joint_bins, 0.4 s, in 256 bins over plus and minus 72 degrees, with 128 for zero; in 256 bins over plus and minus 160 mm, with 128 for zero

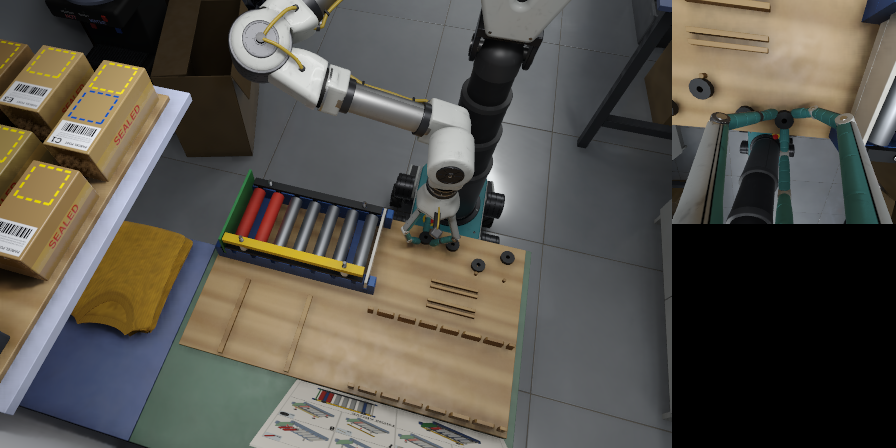R joints 74 37 -113 127 58 -73 -149, 384 -72 803, 0 0 -100, -42 -91 0, 23, tips 0 -17 199, 15 10 199, -16 10 199. Torso joints 431. Base. Camera 921 -117 1765, -47 -14 -87, -26 96 -2

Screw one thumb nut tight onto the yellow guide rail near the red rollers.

135 136 133 135 136 125 130 12 128 128 128 128 128 128 128 128 128 128 128 128 128
